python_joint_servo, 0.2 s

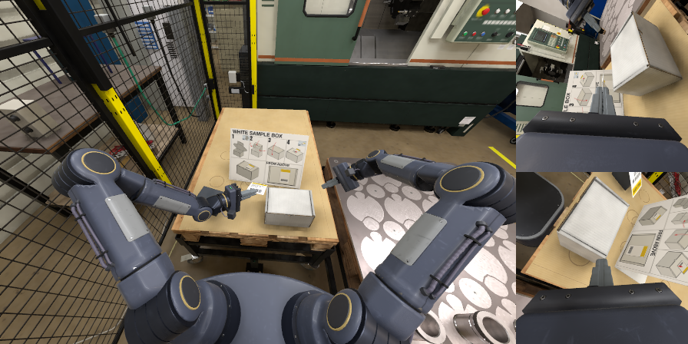R joints 26 42 10 79 14 63 27, 537 -251 342, 5 63 -78, 79 45 42, 0. L joints 32 47 23 126 -67 -41 92, 470 64 350, 58 -78 -26, -34 6 -94, 0. Torso joints 348. Base. Head 5 48. Camera 51 7 951, 66 6 -75, 9 -100 0
right.servo_j([0.457, 0.740, 0.175, 1.382, 0.238, 1.091, 0.475])
right.gripper.move(0.000)
left.servo_j([0.562, 0.819, 0.398, 2.206, -1.163, -0.714, 1.598])
left.gripper.move(0.000)
torso.move(0.348)
base.move(0.000, 0.000, 0.000)
head.move(0.086, 0.839)

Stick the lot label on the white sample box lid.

right.servo_j([0.457, 0.741, 0.175, 1.382, 0.238, 1.091, 0.474])
right.gripper.move(0.003)
left.servo_j([0.371, 0.918, 0.379, 2.240, -0.793, -0.845, 1.303])
left.gripper.move(0.001)
